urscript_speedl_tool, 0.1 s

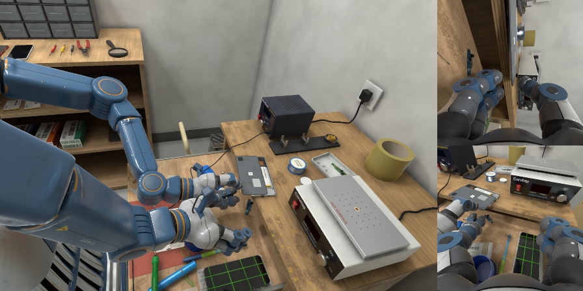R 58 482 310, 79 42 44, 49 0 -87, 85, tips 0 -55 116, 15 53 117, -16 53 117. L 85 550 441, 97 18 18, 17 -98 3, 20, tips 0 22 116, 15 -20 117, -15 -20 118. Camera 660, 6 66 75, 100 -8 0

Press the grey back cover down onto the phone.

speedl(in_tool([0.000, 0.000, 0.000, 0.00, 0.00, 0.00]), a=5) # right
rq_move(64) # right
set_thumb([0.000, 0.000, 0.000]) # right
set_index([0.000, 0.000, 0.000]) # right
set_middle([0.000, 0.000, 0.000]) # right
speedl(in_tool([0.126, 0.030, -0.085, 0.09, -0.12, 0.04]), a=5) # left
rq_move(152) # left
set_thumb([0.000, 0.042, 0.000]) # left
set_index([0.000, -0.036, -0.001]) # left
set_middle([0.000, -0.038, 0.000]) # left
